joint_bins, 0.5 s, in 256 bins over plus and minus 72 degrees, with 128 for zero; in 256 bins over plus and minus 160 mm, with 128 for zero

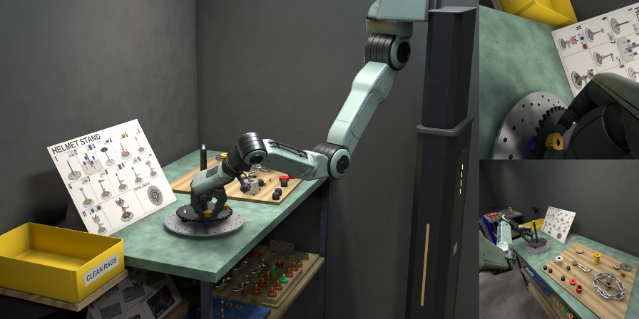R joints -72 34 79 -43 -95 26, 417 548 66, 22 -36 -91, 89 45 4, 9, tips 19 36 148, 21 75 150, 8 54 76, -13 51 67. Torso joints 627. Camera -607 2163 763, 48 -84 -27, -87 -49 0

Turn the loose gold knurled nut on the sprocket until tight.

129 153 81 124 107 180 0 128 126 129 128 130 129 128 128 128 128 128 128 128
